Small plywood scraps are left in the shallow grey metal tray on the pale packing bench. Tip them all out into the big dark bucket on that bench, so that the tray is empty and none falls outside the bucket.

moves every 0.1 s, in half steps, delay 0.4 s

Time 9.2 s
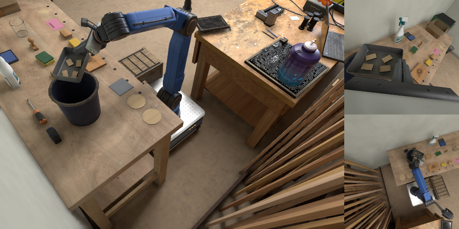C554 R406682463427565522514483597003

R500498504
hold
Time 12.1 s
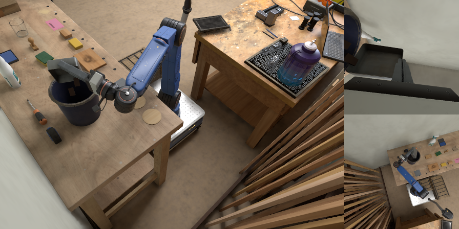C554 R405664422410472534513410459003

R504498496509498504500
R502496501
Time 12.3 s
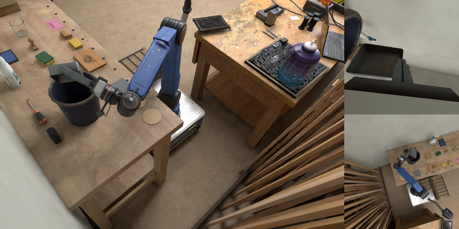C554 R407666418411463526519417448003

hold
hold
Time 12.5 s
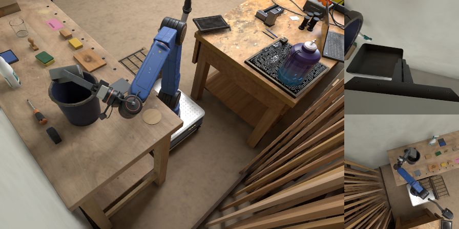C554 R408667414411458521522423441003

hold
R502490501496500498500
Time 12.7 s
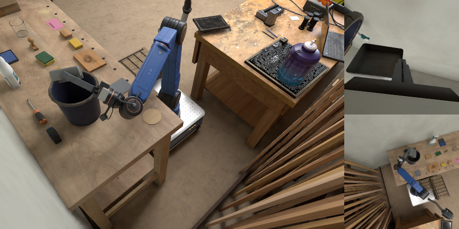C554 R409667413412456518524425438003

R506484496489498495500
R511474487476498490500
